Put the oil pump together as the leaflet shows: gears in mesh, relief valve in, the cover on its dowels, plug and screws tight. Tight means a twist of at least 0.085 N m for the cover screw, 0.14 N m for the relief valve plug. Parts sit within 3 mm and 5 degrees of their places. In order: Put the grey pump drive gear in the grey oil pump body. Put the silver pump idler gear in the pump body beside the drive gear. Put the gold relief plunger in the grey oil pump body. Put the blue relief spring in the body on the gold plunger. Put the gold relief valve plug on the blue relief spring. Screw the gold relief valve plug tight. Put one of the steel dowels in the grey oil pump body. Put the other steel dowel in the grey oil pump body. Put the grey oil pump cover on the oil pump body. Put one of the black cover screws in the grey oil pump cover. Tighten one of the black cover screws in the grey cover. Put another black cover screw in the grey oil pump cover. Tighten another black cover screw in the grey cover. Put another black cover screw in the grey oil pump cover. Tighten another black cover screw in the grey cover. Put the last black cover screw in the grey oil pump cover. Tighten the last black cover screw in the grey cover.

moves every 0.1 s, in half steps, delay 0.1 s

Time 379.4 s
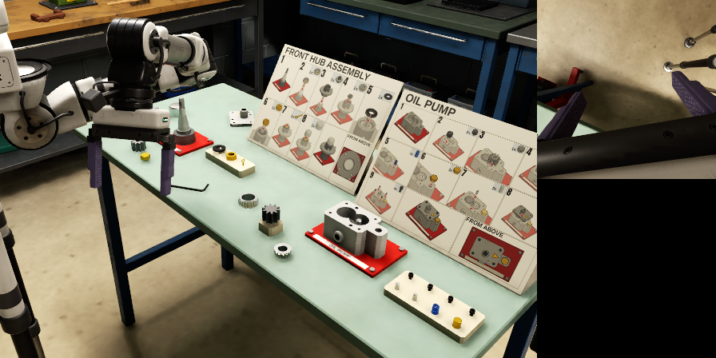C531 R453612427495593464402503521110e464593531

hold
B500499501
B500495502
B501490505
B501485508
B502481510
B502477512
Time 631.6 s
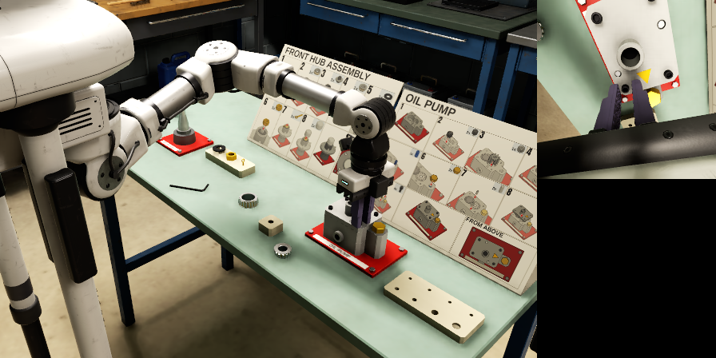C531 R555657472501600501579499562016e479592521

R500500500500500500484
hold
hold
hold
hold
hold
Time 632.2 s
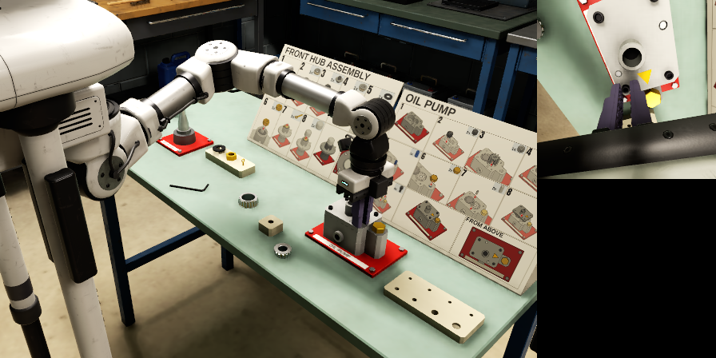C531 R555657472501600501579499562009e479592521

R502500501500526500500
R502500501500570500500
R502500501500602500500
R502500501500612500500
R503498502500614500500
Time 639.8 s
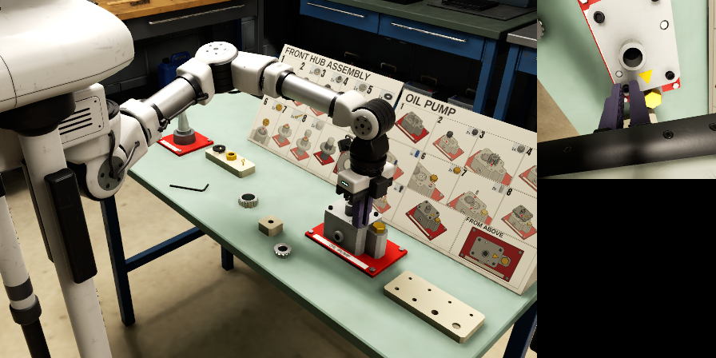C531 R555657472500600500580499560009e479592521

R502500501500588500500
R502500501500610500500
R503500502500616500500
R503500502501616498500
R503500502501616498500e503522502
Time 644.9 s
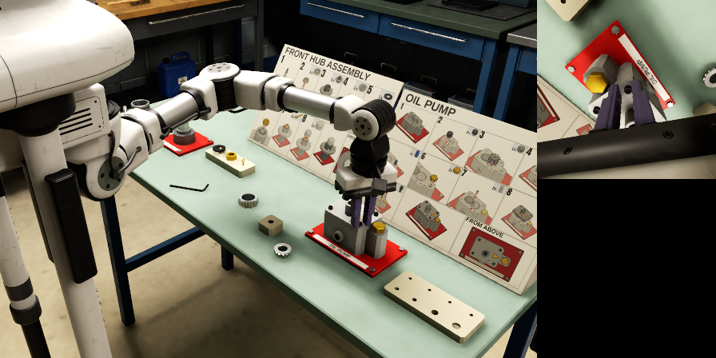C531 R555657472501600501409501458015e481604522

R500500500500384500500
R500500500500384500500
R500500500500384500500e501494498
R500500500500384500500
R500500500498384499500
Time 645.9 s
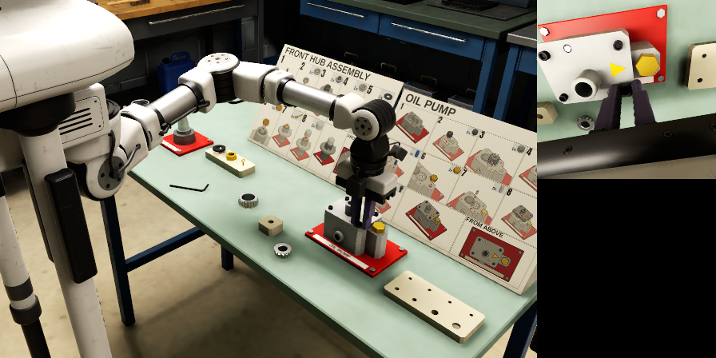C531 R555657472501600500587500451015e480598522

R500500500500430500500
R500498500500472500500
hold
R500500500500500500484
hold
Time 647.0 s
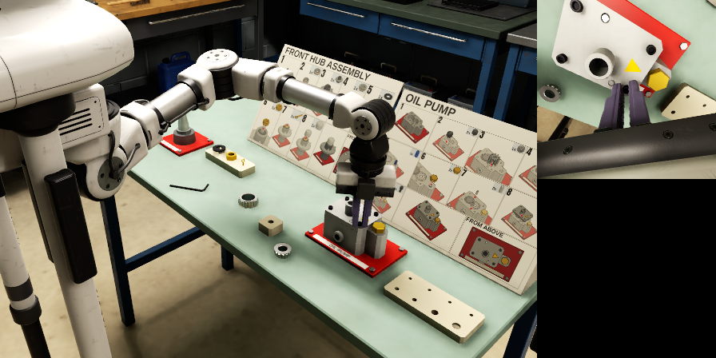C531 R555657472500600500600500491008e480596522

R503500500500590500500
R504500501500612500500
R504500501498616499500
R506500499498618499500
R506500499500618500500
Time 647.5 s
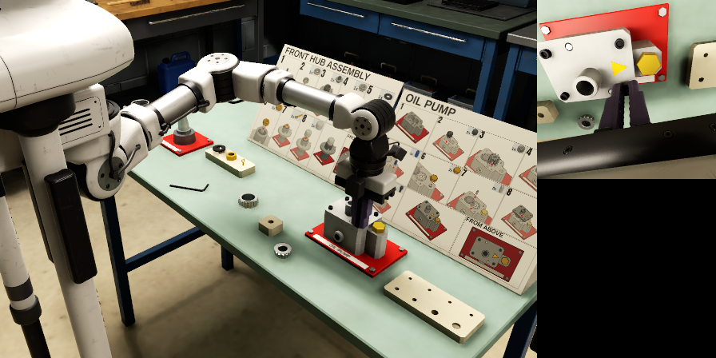C531 R555657472500600500560500420008e480599522

R506500499501618498500e500518503
R506500499500618497500
R506500499498618499500
R506500499498616499500
R504500498498616499500
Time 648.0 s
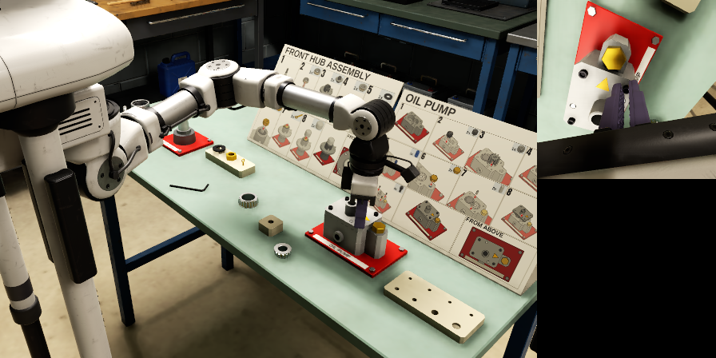C531 R555657472500600501470501404008e480602522

R504500498498618499500
R504500498498618499500
R503500500501618498500
R504500501501618498500
R504500501500620500500e503516500
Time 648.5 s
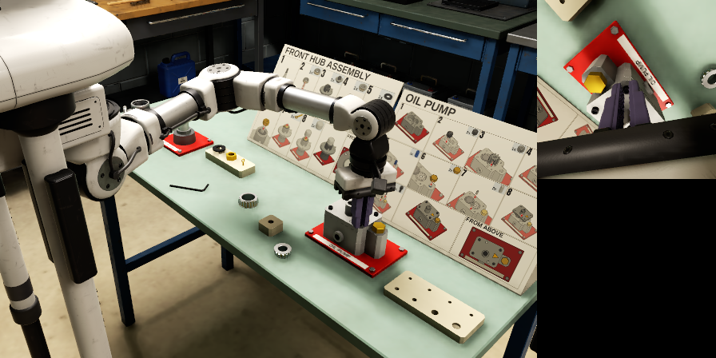C531 R555657472501600501401501487009e481605522

R504498501500620500500
R504498501501618498500
R504500501500618497500
R503500500500618500500
R503500500500618500500
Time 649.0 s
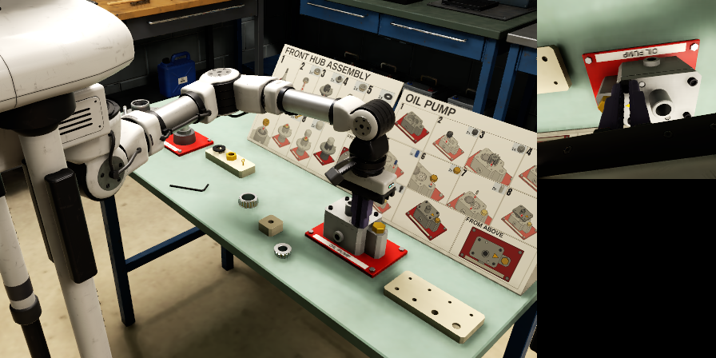C531 R555657472501600501431500573009e481607523

R501500498500618500500
R501498498500618500500
R501498498500610500510
R500500500500570500509
R500500500500528500500e499510502
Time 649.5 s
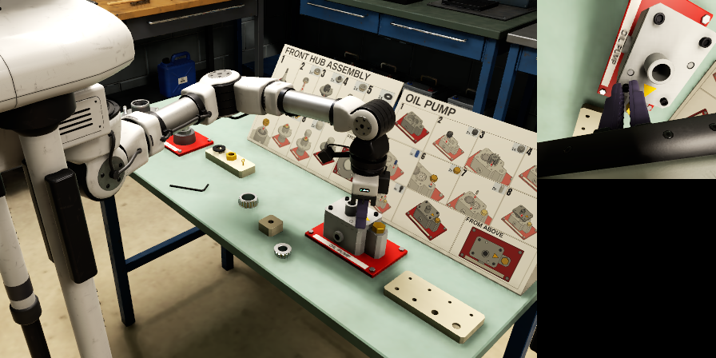C531 R555657472501600500534500594009e481608522

hold
R500500500
hold
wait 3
R500486500
R500470500500500500540
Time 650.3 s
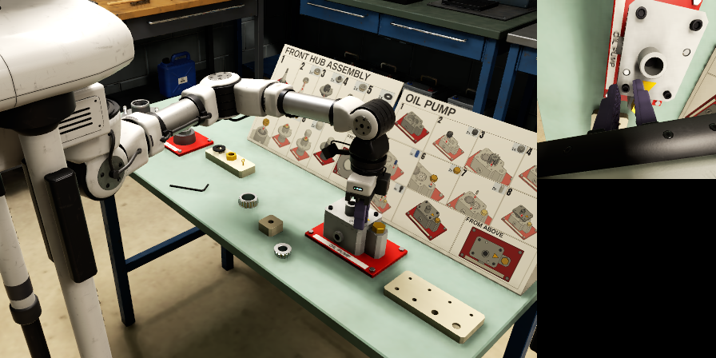C531 R555657472501600500539499592018e481608522

R494452501499494494540
R488440503497488490540
R479436507495476481540
R474440507493468474540
R470446509493462469527
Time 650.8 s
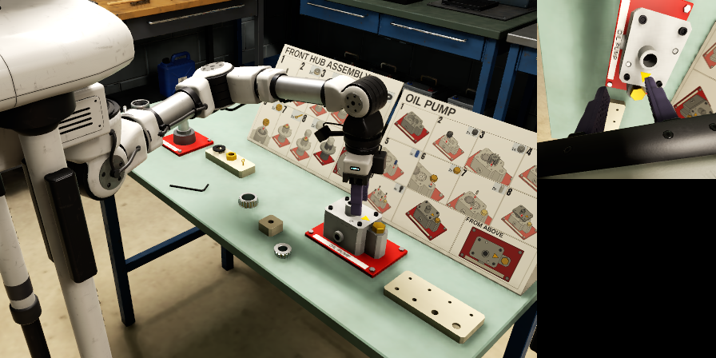C531 R552644473511599499527498596060e473603527

R471452511496462469500
R470454512499462469500
R469454511501464470500
R466458511501468473500
R467466512502474478500
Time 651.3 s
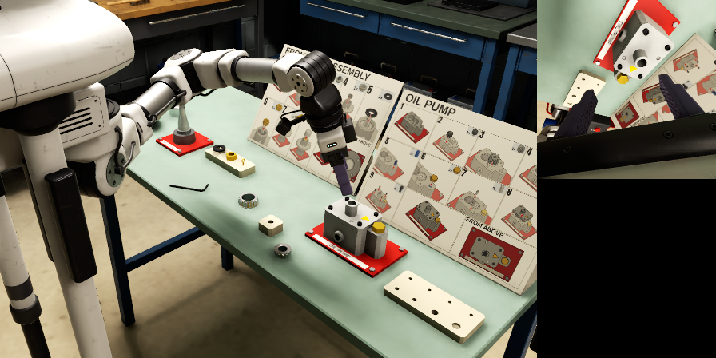C531 R544631475538592506494496600080e458598533

R473480512503484487500
R479492507503490492500
R488500503
R496500502
hold
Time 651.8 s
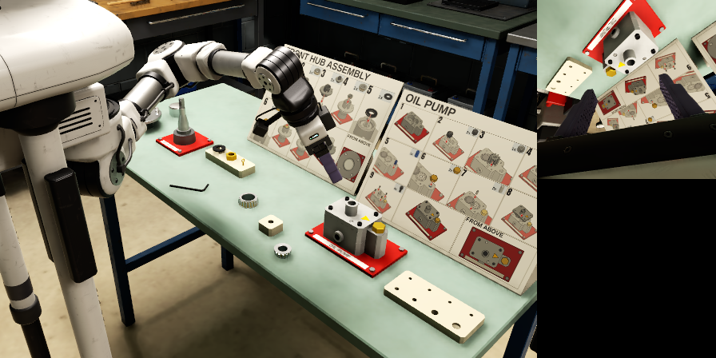C531 R538627477545588512482496598080e452596535

hold
hold
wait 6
R500500500498500499500
hold
hold
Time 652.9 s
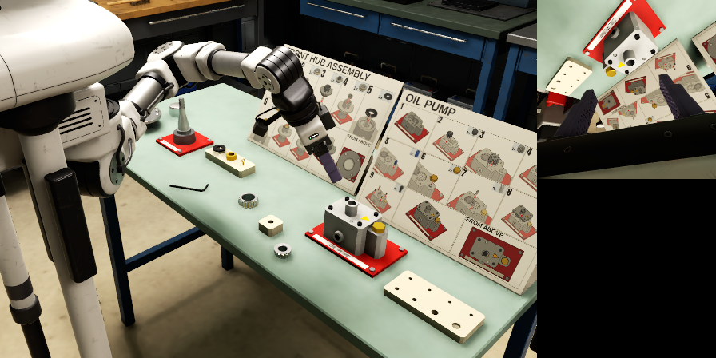C531 R538627477546588512482496598080e452596535

hold
hold
hold
hold
hold
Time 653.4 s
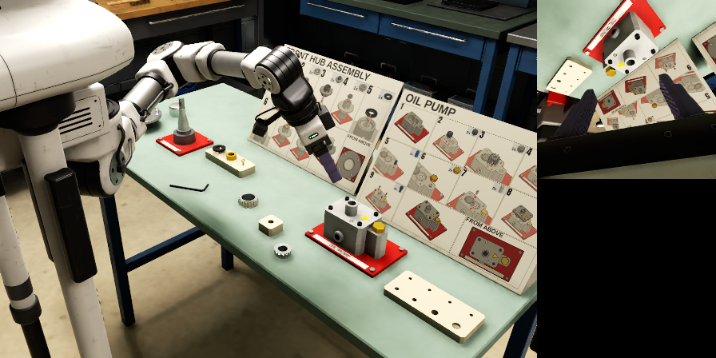C531 R538627477546588512482496598080e452596535

done
